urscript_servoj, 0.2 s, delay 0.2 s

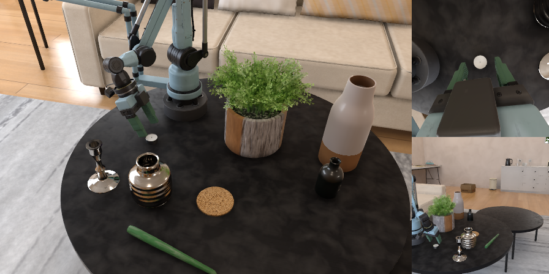R joints 36 -1 144 21 102 -118, 204 -57 482, 4 41 -91, 99 -10 0, 64. Camera 1006 341 1159, -75 -20 -63, -25 97 0
servoj([0.6353, -0.0122, 2.5207, 0.3676, 1.7787, -2.0634])
rq_move(81)

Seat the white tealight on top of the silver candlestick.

servoj([0.6303, 0.0303, 2.5787, 0.3645, 1.7772, -2.0617])
